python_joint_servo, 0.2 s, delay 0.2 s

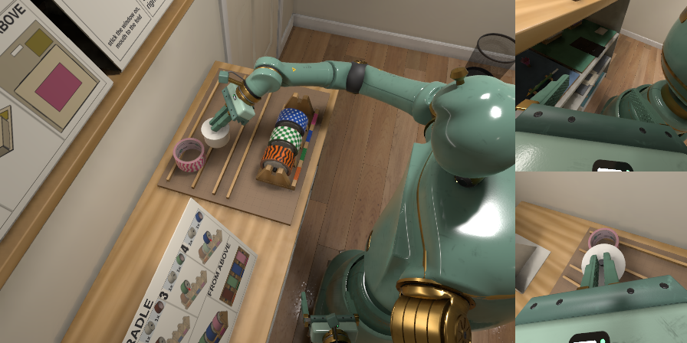R joints 69 35 -49 93 -140 75 -14, 650 -131 1014, 58 48 -66, 62 -78 -2, 11. L joints -35 65 -23 131 112 -12 88, 218 160 796, 35 -81 -47, -93 -37 -4, 110. Torso joints 295. Camera 306 414 1823, 19 -47 -86, -94 -35 -1
right.servo_j([1.205, 0.611, -0.856, 1.629, -2.440, 1.308, -0.250])
right.gripper.move(0.011)
left.servo_j([-0.608, 1.140, -0.401, 2.295, 1.950, -0.211, 1.538])
left.gripper.move(0.110)
torso.move(0.295)

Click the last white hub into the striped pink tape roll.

right.servo_j([1.224, 0.576, -0.867, 1.578, -2.444, 1.302, -0.262])
right.gripper.move(0.000)
left.servo_j([-0.608, 1.139, -0.398, 2.293, 1.954, -0.215, 1.537])
